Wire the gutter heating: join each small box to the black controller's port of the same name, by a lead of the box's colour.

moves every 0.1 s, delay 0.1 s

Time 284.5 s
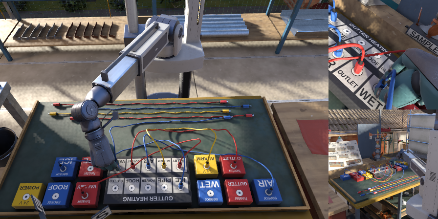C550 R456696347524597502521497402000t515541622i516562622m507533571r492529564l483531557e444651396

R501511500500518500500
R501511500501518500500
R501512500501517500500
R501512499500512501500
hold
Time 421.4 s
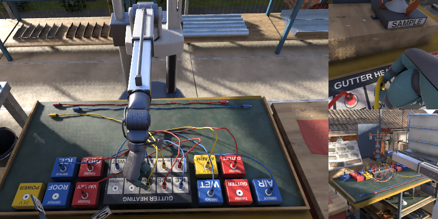C550 R485694329544587480437514423000t515539623i516561622m507533571r492529565l483531557e476650387

R500509501496500503500
R500510501496500504500
R500512500497501504500
R500513500498504503500
R500513500499509503500
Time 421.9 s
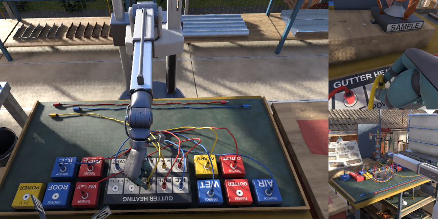C550 R485695329539588472436504423000t515539623i516561622m507533570r492529564l483531557e479653391

R500514500500515502500
R501514499500518501500
R502510500500518501500
R502511500501518502500
R501510499501517501500
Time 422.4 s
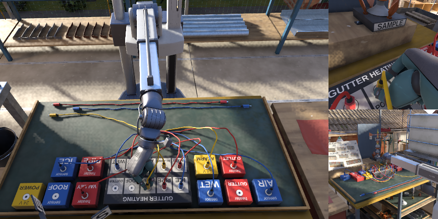C550 R485696329527588460417500444000t516541622i517562622m507533570r492529564l483531557e491655391

R500510499501511501500
hold
hold
R498506499
R499502499
